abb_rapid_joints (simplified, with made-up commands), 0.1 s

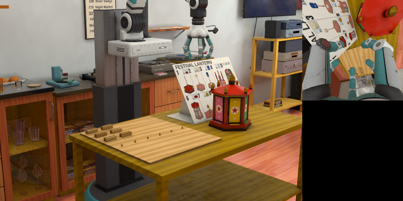R joints 2 20 107 0 53 71, 567 -13 332, 1 0 -100, 30 -96 0, 79, tips 0 -48 147, 45 -14 147, 28 38 146, -28 38 147, -45 -15 147. Torso joints 826. Base. Camera 1928 -1527 605, -73 65 -24, 67 75 0
MoveAbsJ [1.6,19.6,106.8,0.0,53.2,71.1], v10, fine, tool0;
g_MoveTo 79.3;
Set_thumb [0.0,-48.0,146.6];
Set_index [45.4,-14.3,146.7];
Set_middle [28.1,38.4,146.4];
Set_ring [-28.2,38.1,146.7];
Set_little [-45.5,-14.7,146.7];
Set_torso [825.6];
Set_base [0.0,0.0,0.0];

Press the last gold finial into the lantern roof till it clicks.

MoveAbsJ [1.8,19.4,108.3,0.0,52.1,71.0], v80, fine, tool0;
g_MoveTo 80.2;
Set_thumb [0.0,-48.8,146.8];
Set_index [46.0,-14.4,146.7];
Set_middle [28.5,38.8,146.5];
Set_ring [-28.6,38.4,146.8];
Set_little [-45.8,-14.7,146.6];
Set_base [0.0,-0.1,0.0];
